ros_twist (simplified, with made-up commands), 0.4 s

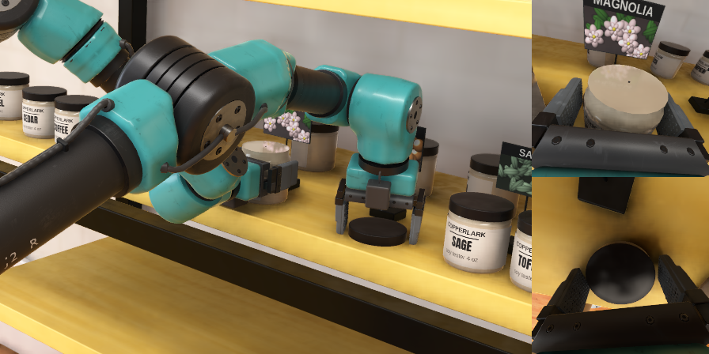R 866 -93 16, 20 13 -97, 55 -84 0, 94. L 847 134 52, 99 17 0, 17 -99 0, 94. Camera -61 -823 425, 66 69 -28, 74 -67 7

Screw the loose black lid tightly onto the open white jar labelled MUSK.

right_twist: {linear: {x: 0.000, y: 0.001, z: 0.000}, angular: {x: 0.00, y: 0.00, z: 0.00}}
right_gripper: {position: 0.078}
left_twist: {linear: {x: 0.001, y: 0.000, z: -0.001}, angular: {x: 0.00, y: 0.00, z: 0.02}}
left_gripper: {position: 0.077}
